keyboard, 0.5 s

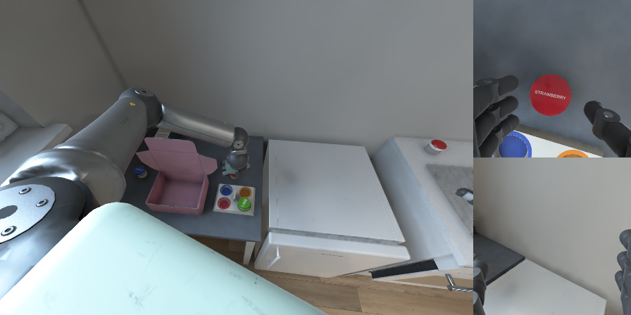R 536 320 193, -38 7 92, 89 -24 38, 126, tips 0 -75 145, 23 74 147, 0 74 147, -23 74 147. L -8 711 484, -5 91 42, 99 0 11, 66, tips 0 42 145, 23 -41 146, 0 -42 146, -23 -41 147. Base. Head 26 52. Camera 785, 0 79 61, 100 0 0

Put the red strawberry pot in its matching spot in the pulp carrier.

L> a3 f38 w10 x1 thumb 0 2 0
